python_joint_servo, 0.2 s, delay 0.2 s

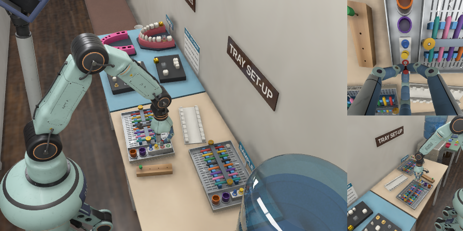R joints -15 23 115 -2 34 -47, 410 118 66, 0 2 -100, 45 90 1, 7, tips 0 -10 146, 11 6 146, -10 6 146. Torso joints 272. Base. Camera 319 -925 1168, 10 73 -67, 99 -15 -2
arm.servo_j([-0.261, 0.399, 2.004, -0.037, 0.599, -0.821])
arm.gripper.move(0.007)
arm.move_thumb(0.000, -0.010, 0.146)
arm.move_index(0.011, 0.006, 0.146)
arm.move_middle(-0.010, 0.006, 0.146)
torso.move(0.272)
base.move(0.000, 0.000, 0.000)

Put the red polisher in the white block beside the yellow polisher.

arm.servo_j([-0.260, 0.417, 2.006, -0.038, 0.579, -0.820])
arm.gripper.move(0.000)
arm.move_thumb(0.000, -0.003, 0.142)
arm.move_index(0.002, 0.001, 0.141)
arm.move_middle(0.000, 0.000, 0.140)
